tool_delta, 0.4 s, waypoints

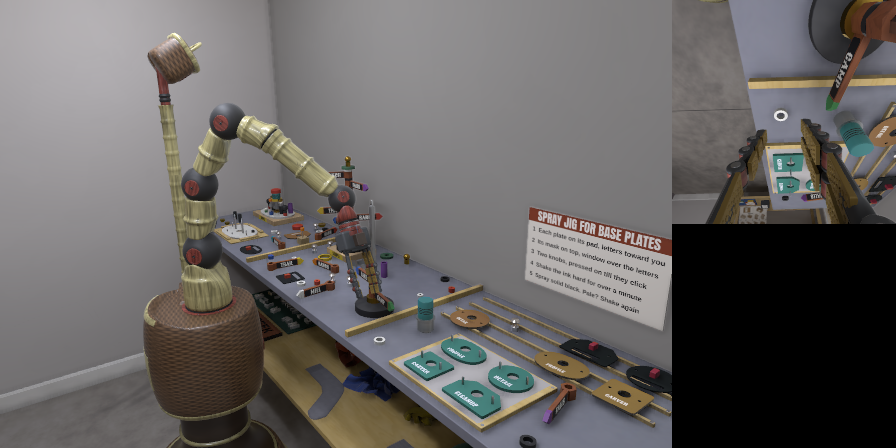R 63 616 1391, 22 91 -35, 84 0 54, 48. Base. Camera 761, -1 28 96, 100 5 0

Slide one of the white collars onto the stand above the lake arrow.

R476491581496499491500 B500500500
